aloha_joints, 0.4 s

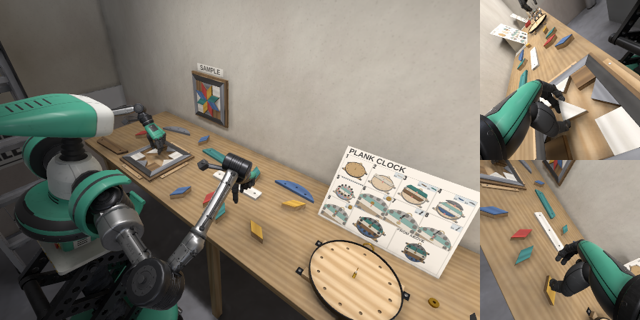R joints 116 106 -75 114 110 -82 -17, 395 -426 181, -1 0 -100, 87 49 -1, 40, tips 15 19 124, 24 74 126, 6 74 125, -10 41 66, -21 39 60. L joints 93 66 -76 104 117 -73 -55, 483 197 55, 1 -1 -100, -2 100 -1, 30, tips 15 -18 125, 25 -73 126, 6 -52 125, -10 -43 56, -22 -42 51. Torso joints 170. Base. Camera -97 -832 764, 64 52 -57, 64 -77 2
[1.631, 1.154, -1.326, 1.814, 2.047, -1.274, -0.951, 0.31, 0.015, -0.018, 0.125, 0.025, -0.073, 0.126, 0.006, -0.052, 0.125, -0.010, -0.043, 0.056, -0.022, -0.042, 0.051, 2.027, 1.846, -1.314, 1.989, 1.923, -1.432, -0.305, 0.41, 0.015, 0.019, 0.124, 0.024, 0.074, 0.126, 0.006, 0.074, 0.125, -0.010, 0.041, 0.066, -0.021, 0.039, 0.060, 0.170, 0.000, 0.000, 0.000]

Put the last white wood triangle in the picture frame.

[1.623, 1.151, -1.330, 1.810, 2.041, -1.269, -0.944, 0.16, 0.016, -0.027, 0.123, 0.022, -0.064, 0.125, 0.006, -0.052, 0.125, -0.011, -0.042, 0.056, -0.022, -0.042, 0.051, 2.027, 1.846, -1.314, 1.989, 1.923, -1.432, -0.305, 0.41, 0.016, 0.019, 0.124, 0.024, 0.074, 0.126, 0.006, 0.074, 0.125, -0.010, 0.041, 0.066, -0.021, 0.039, 0.060, 0.170, 0.000, 0.000, 0.000]
